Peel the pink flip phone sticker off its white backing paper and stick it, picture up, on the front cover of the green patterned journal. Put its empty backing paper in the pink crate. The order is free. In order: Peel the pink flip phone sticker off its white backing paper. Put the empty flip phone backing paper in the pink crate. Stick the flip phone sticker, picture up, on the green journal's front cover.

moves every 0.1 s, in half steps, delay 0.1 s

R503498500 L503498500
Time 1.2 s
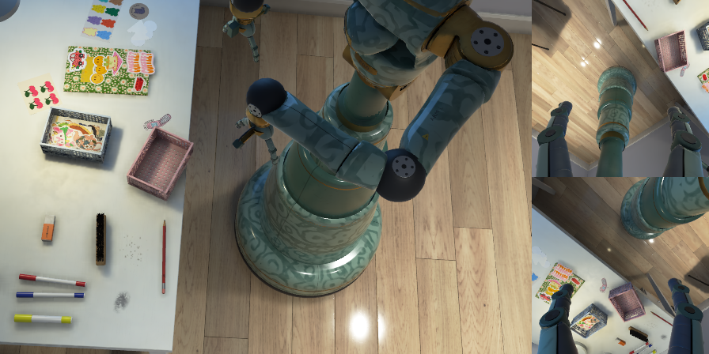C566 R525848477500600500567500426083t500451596i500549597e522784537 L530817403500600500433500574083t500550596i500451597e584773369

R501498498499500502500
R495498494495502504500
R482498481487502510500
R467498468480504517500e495502496
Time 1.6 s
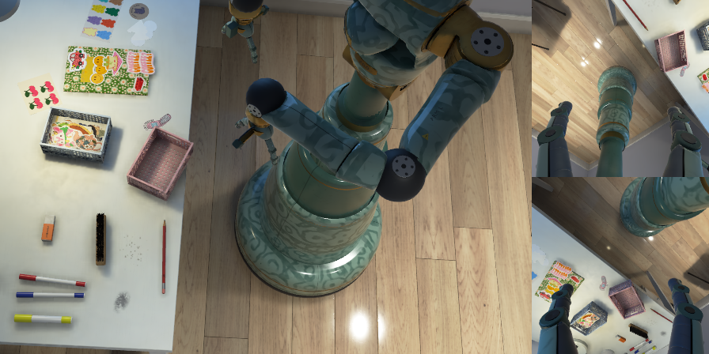C566 R523848476498600497567499426083t500450596i500549597e523784537 L530817403500600500433500574083t500550596i500451597e583773370

R451492456470504523500e493500492
R437484443461504528500e495502494
R429474432454500535500e496506495
R423460425447496538500e495504494
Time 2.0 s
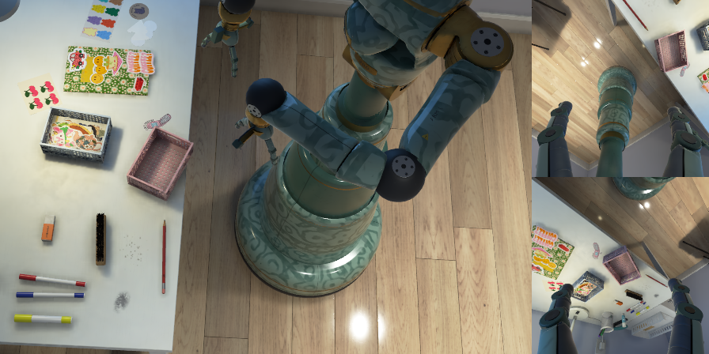C566 R509845462476592468566492426083t500450596i500549597e521784535 L530817403500600500433500574083t500550596i500451597e583773370

R423444423442490541500e496506495
R427428421439482545500e494508491
R439416422441474546500e491508488
R455408427445464547500e490508487
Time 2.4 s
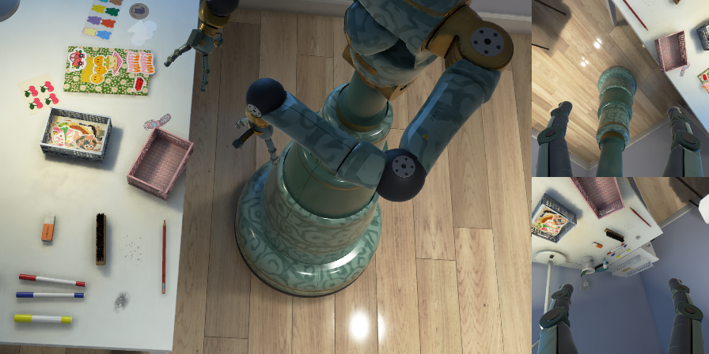C566 R492830444459558429579484441083t500450596i500549597e520785534 L530817403500600500433500574083t500550596i500451597e583773369

R476406435451452546500e490506487
R499414447458442546500e490504487
R519430462469436544500
R531454476486432542500e488504486
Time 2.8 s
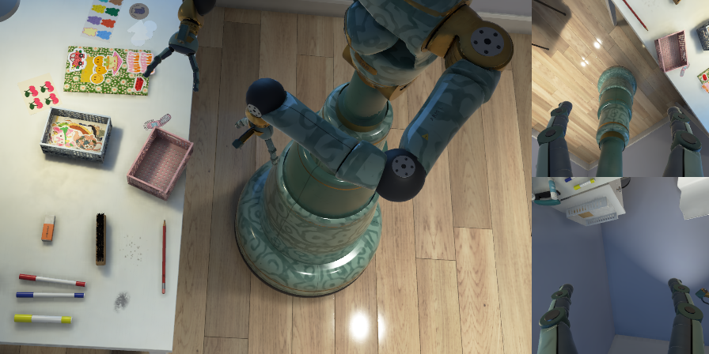C566 R491811432482520404598501482083t500450596i500549597e518786531 L530817403500600500433500574083t500550596i500451597e584773369

R535476494502430541500e486502485
R534502511517432538500e486500485
R525524526532436534500e486500485
R513538540543444529500e486502482
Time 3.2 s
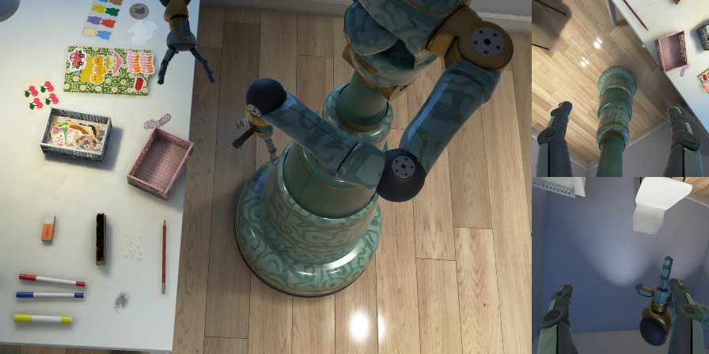C566 R497810432520527406593525527083t500450596i500549597e516786529 L530817403500600500433500574083t500550596i500451597e584773369

R498546553552454527500e486500482
R484546565559462524500e486500482
R473542572563472519500e486498482
R467534578562482517500e488500483
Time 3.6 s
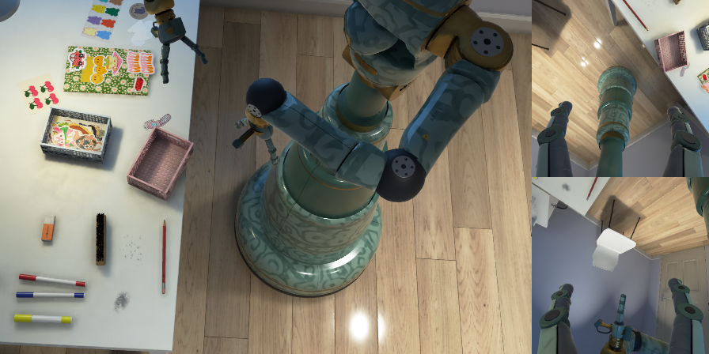C566 R494821445538566435573522565083t500450596i500549597e513785526 L530817403500600500433500574083t500550596i500451597e584773369

R464522578560488517500
R466512572555494513500
R469504564547500510500
R475500554541502508500
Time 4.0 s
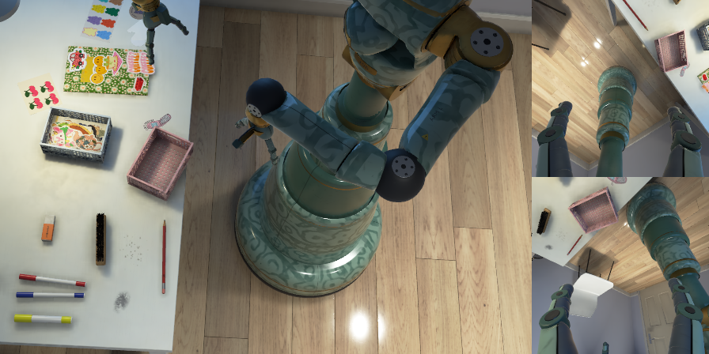C566 R485826463532591475567497574083t500450596i500549597e511783523 L530817403500600500433500574083t500550596i500451597e584773369

R481496543532502507500
R487496530522502504500
R495496516512502504500
R501498506
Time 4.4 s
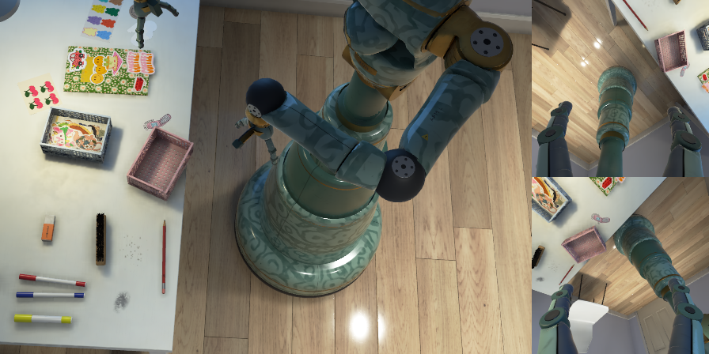C566 R481826470528596491568486572083t500450596i500549597e510783523 L530817403500600500433500574083t500550596i500451597e584773369

hold
R504498501
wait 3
R506496499
R508496499
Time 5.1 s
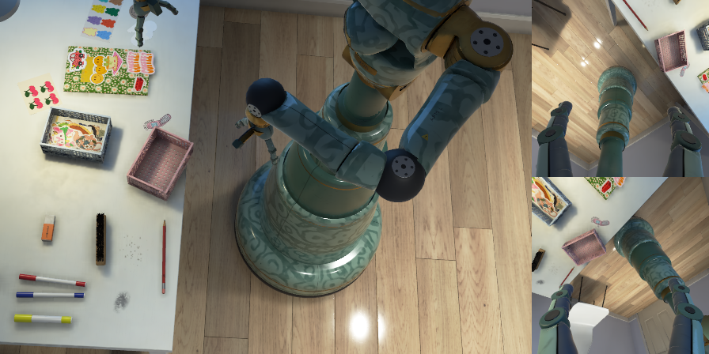C566 R481825471528596492569486572083t500450596i500549597e510782523 L530817403500600500433500574083t500550596i500451597e584773369

hold
R504498501
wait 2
L504500501
R504506501e499516494 L504506501e499510502
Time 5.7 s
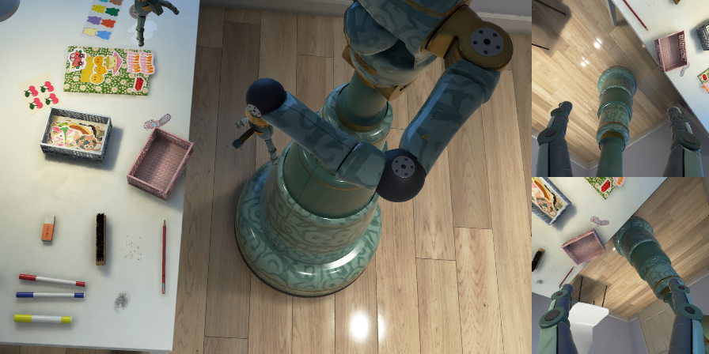C566 R481825471528596492569486571083t500450596i500549597e510782523 L530817403500600500433500574083t500550596i500451597e584773369

R504516501e498526493 L504516501e499520502
R503524500e496532495 L503524500e497530500
R503530500e496536495 L503532500e497538500
R504538501e498540496 L503538500e497542500
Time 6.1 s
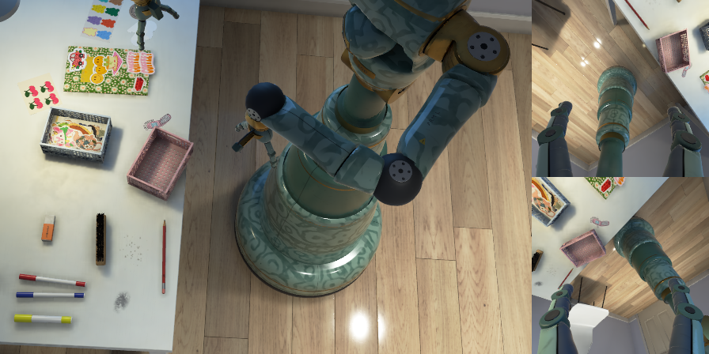C566 R481830471528596492569486572083t500450596i500549597e510786523 L530822403500600500433500574083t500550596i500451597e583777369

R504546501e498542496 L504546501e497546500
R504544501501500498500e496544495 L504546501e498546499
R503540500e496544495 L503542500e498546499
R503538500e498544496 L503540500e497544500
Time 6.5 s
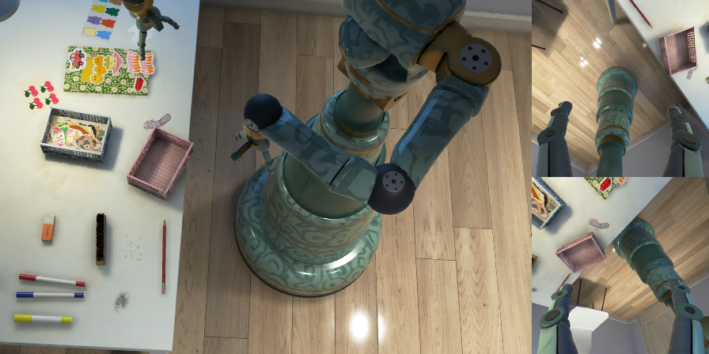C566 R481840471529596492568485571083t500450596i500549597e510795523 L530832403500600500433500574083t500550596i500451597e583787369

R503534500e498540499 L503536500e498540499
R504540501e498542499 L503540500e498544499
R504540501e498544499 L504540498e498544499
R503540500e497544498 L503538500e498544499
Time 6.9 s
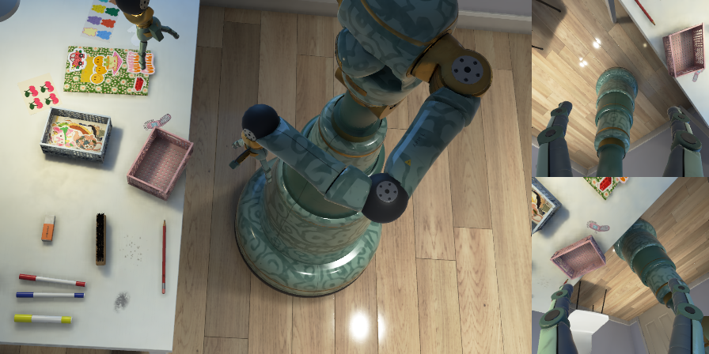C566 R481850471529596492568485571083t500450596i500549597e510806523 L530842403500600500433500574083t500550596i500451597e583798369

R503540500e497544498 L504540501e496546499
R503542500e497546498 L504544501e496548499
R504542501e498548499 L503544500e497548498
R504542501e498546499 L503542500e496548499
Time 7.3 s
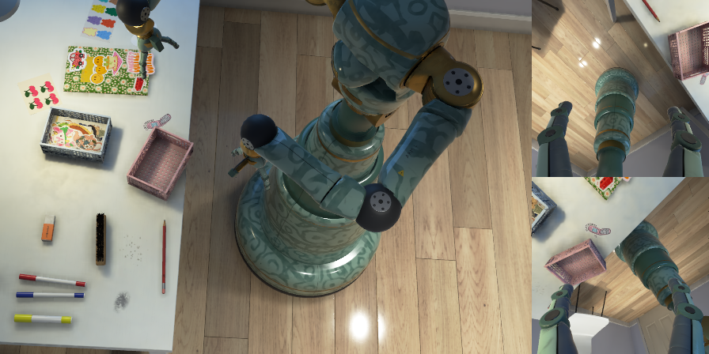C566 R481858471529596492568485571083t500450596i500549597e510813523 L530850403500600500433500574083t500550596i500451597e583806368

R503544500e497544498 L503542500e497548498
R503542500e497546498 L503544500e497548498
R503542500e498546499 L503542500e497548498
R504542501e498544499 L504540501e497546498
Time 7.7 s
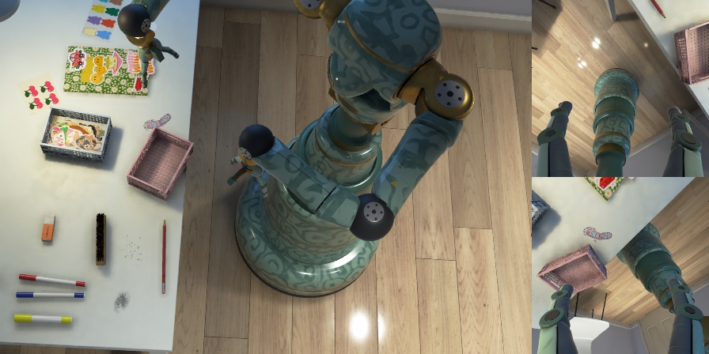C566 R481868471529596492568485571083t500450596i500549597e509822523 L530860403500600500433500574083t500550596i500451597e582817367

R504540501e498542499 L504540501e497544498
R503538500e497542498 L503540500e497544498
R503538500e497542498 L503540500e497544498
R503536500e497540498 L503538500e497542498
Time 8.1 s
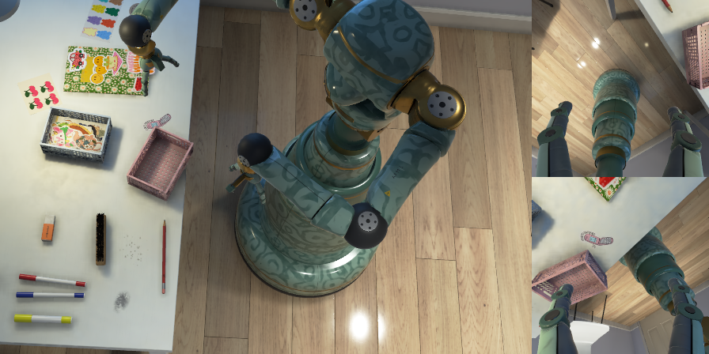C566 R481877471528596492568485571083t500450596i500549597e509830523 L530869403500600500433500574083t500550596i500451597e582827367

R504536501e498538499 L503536500e497542498
R504534501e498538499 L503536500e497540498
R503532500e497536498 L503532500e495538496
R502534501e497538498 L503532500e495542496
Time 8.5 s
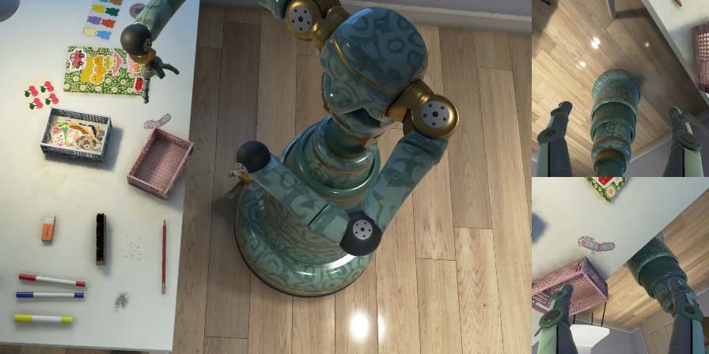C566 R482886471528596492568485571083t500450596i500549597e509838523 L530878403500600500433500574083t500550596i500451597e581836366

R502532501e497538500 L504532501e495542496
R503524500e497534500 L504526501e495536496
R503516500e498524499 L503516500e496526499
R504506501499500502500e500512500 L502508501
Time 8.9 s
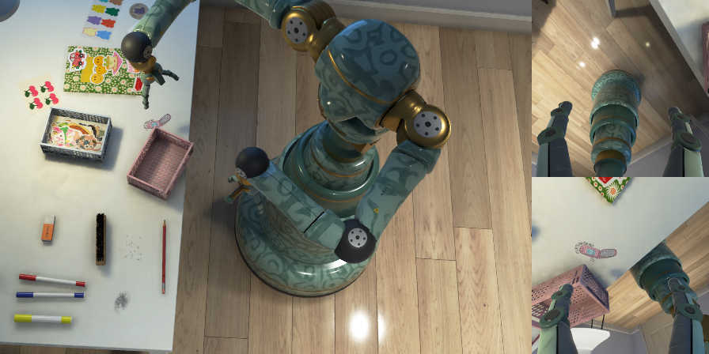C566 R481892470528596492568486571083t500450596i500549597e508845524 L530884403500600500433500574083t500550596i500451597e580844365

hold
L503500500
hold
hold
R503500500t500501500i500499500 L504500501t500499500i500501500
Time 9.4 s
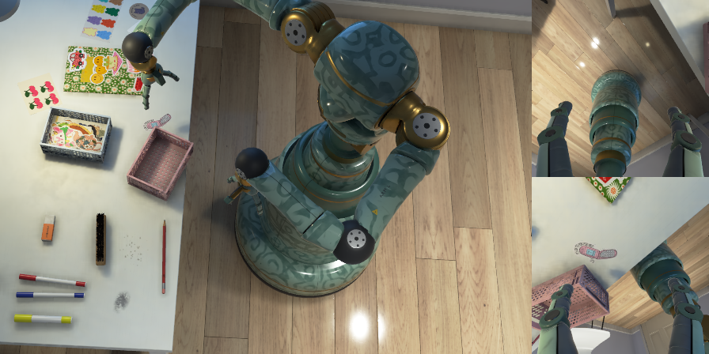C566 R482892471528596492569486571083t500450596i500549597e508846524 L530884403500600500433500574083t500550596i500451597e580846365

Rt500510500i500488500 L508504506502496497500t500490500i500512500
R503500500t500512500 L512508514505490494500t500488500
R503502500t500511500i500489500 L519516524511484488500t500489500i500511500
R502504497t500508499i500490499 L528522533514480485500t500492499i500510499
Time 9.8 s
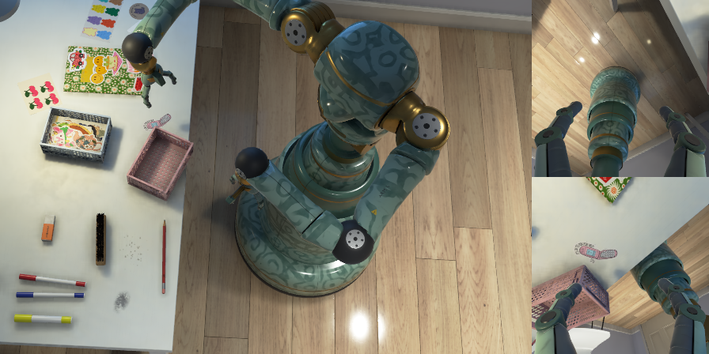C566 R481893470528596492569486571065t500462597i500538597e508846524 L532887406505600505428500569065t500538597i500462597e580848366

R502504497t500506500i500489500 L530524537516476482500t500494500i500511500
R502504497t500505500i500489500 L530524537516474482500t500495500i500511500
R502506497t500505500i500488500 L528522539516476482500t500495500i500512500
R501506496t500506500i500495500 L524520541518476483500t500494500i500512500
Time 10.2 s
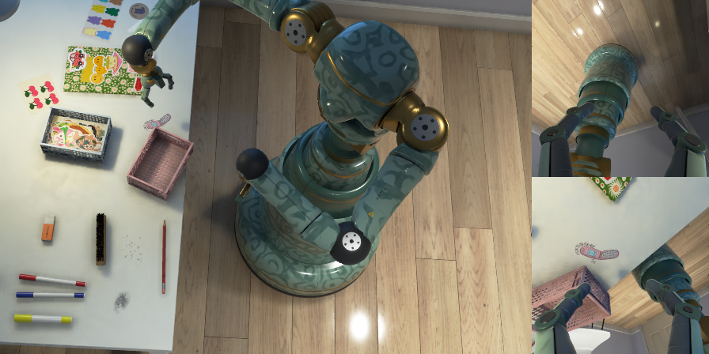C566 R481894470528596492569486571046t500468597i500526597e508848523 L538892415516597519417504555047t500532597i500474597e580854367

R502508494t500507500i500495500 L522518541518474483500t500493500i500512500
R502508494t500508500i500497500 L521516538517474480500t500492500i500508500
R502510494t500505500i500498500 L518516539517476480500t500491500i500505500
R502512494t500509498i500482495 L516514539516476482500t500488500i500504500
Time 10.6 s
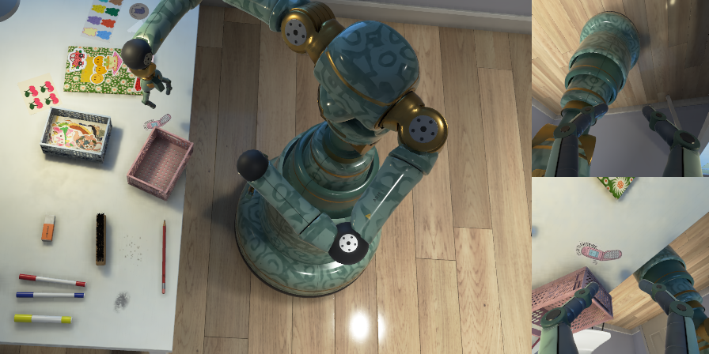C566 R481896468528596492569486572034t500476597i500521597e508849522 L541895423524591533409509541029t500524597i500484597e581859369

R502512491t500503500i500499500 L516512539516476482500t500496499i500508498
R502512491t500512497i500484495 L513512540516476482500t500484494i500526487
R500512493500502500500t500499501i500507502 L510512540516474482500t500495499i500507498
R500510493 L508510539517474480500t500483493i500519489
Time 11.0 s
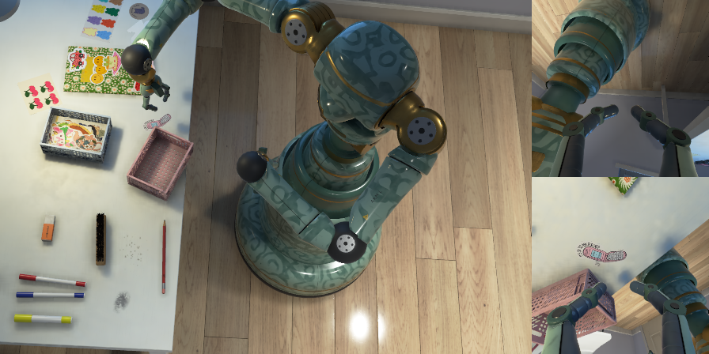C566 R481899467528596492569486571015t500485595i500511595e507852521 L544898432528583549405518525001t500511594i500499592e581865371

R500510493i500510502 L505508536518476483500t500503503i500487506
R502508494 L505508536518476483500
R502508494t500499500 L502506537516474482500
R502506494 L501506536516474482500i500493502
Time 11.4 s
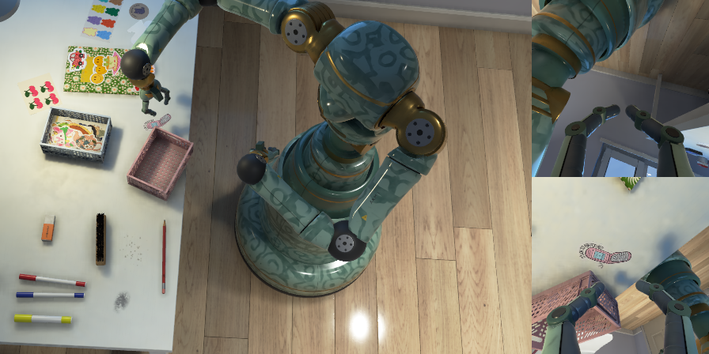C566 R480902465528596491569486571028t500480597i500520597e507855519 L544900441528570566405530508010t500512596i500491597e583872375

R502506497 L499506534517476480500
R502506497 L495504534516476482500
R502504497 L493504532516476482500
R502502497 L496504529515478484500
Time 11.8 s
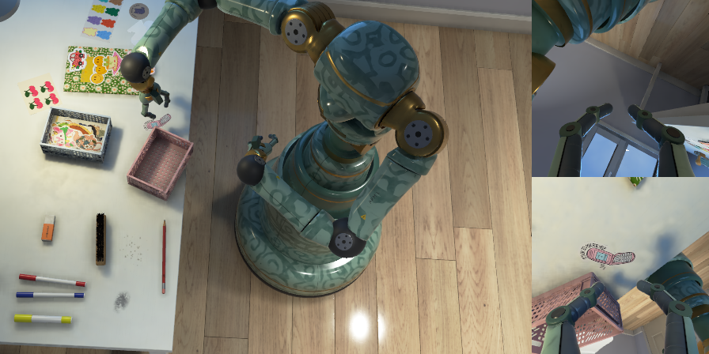C566 R480903464528596491569486571029t500480596i500520597e507856518 L543901449523557579410543495013t500512597i500488597e585878379

L498502523512482487500
R503500500 L498502516509488492500
L500500507505494496500
hold
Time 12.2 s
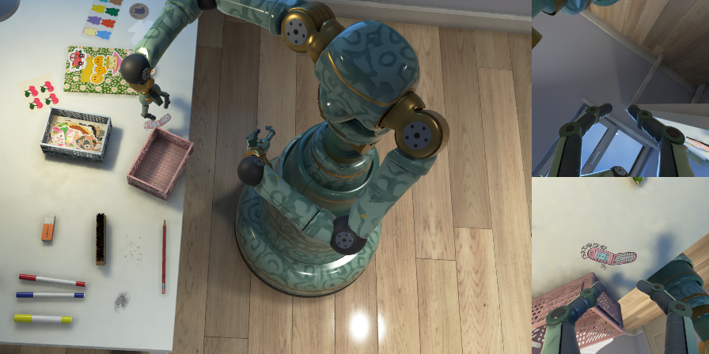C566 R480904464528596491569486571029t500480596i500520597e507856518 L542902453519550585414550490014t500512597i500488597e586881381

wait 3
L504498501
hold
L504498501
hold
hold
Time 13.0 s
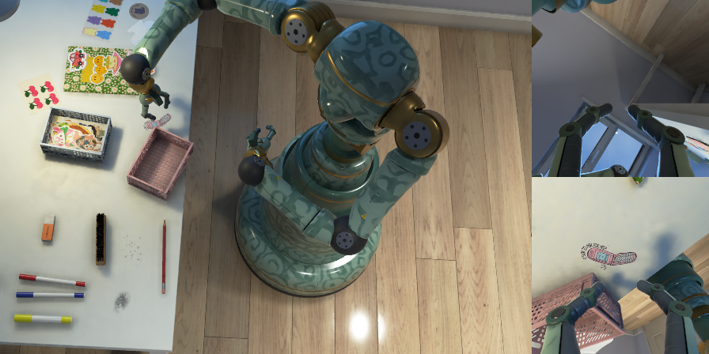C566 R480904464528596491569486571029t500480596i500520597e507856518 L542901453519550585414550490014t500512597i500488597e586881380

R502506501 L499500504502494497500
R502516501 L496500509506488495500
R503526502 L488502516510482490500
R503532502 L483502522515476486500
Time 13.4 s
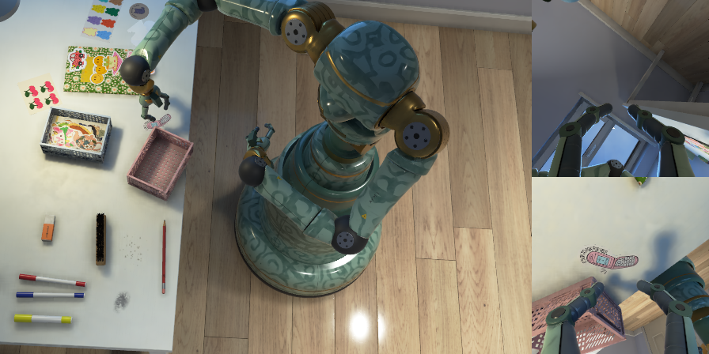C566 R480907464528596491569486571029t500480596i500520597e507857517 L541902454515546587416553486014t500512597i500488597e587882381

R503532500 L482502527518474483500
R503526500502500501500 L481502526518472483500
R503518500 L480502523518472483500
R503512500 L480504520518472483500
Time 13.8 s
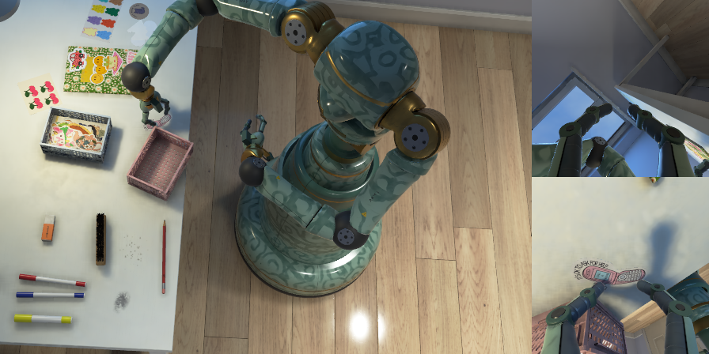C566 R480914464528596492569486571029t500480596i500520597e507860516 L535902461500532595429567478014t500512597i500488597e589887386

R503508500 L478506519518472483500
R502504501 L480506517518472483500
L479506514518472483500
L479506514518474486500
